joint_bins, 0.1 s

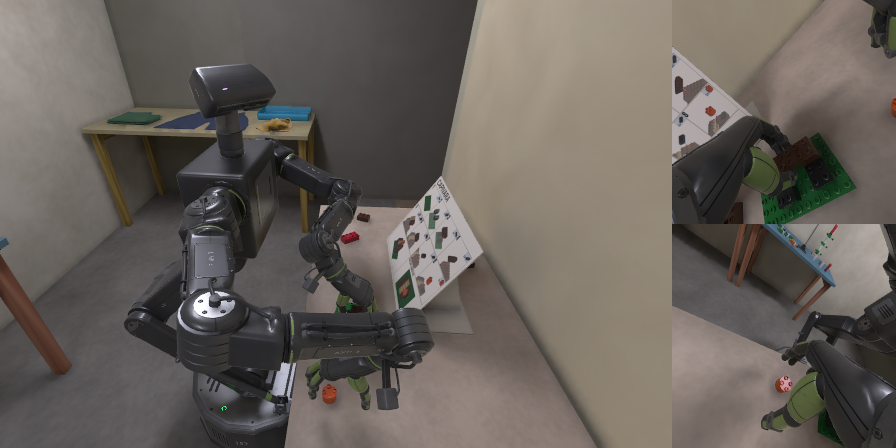R joints 99 71 -109 88 110 -113 -151, 341 -450 71, 0 -1 -100, -98 19 0, 86, tips 15 -4 124, 24 97 125, 7 97 125, -10 40 66, -22 39 59. L joints 75 -21 -90 84 38 -95 90, 368 -236 48, 0 0 -100, -98 19 0, 26, tips 15 -25 124, 24 -66 125, 6 -66 125, -10 -42 56, -22 -42 51. Torso joints 308. Base. Camera 346 -809 680, -5 85 -52, 100 7 2

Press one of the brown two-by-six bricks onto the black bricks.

128 128 128 128 128 128 128 230 128 128 128 128 128 128 128 128 128 128 128 128 128 128 128 127 128 127 128 127 129 129 28 129 121 124 128 132 126 128 131 126 128 128 128 128 128 128 128 128 128 128
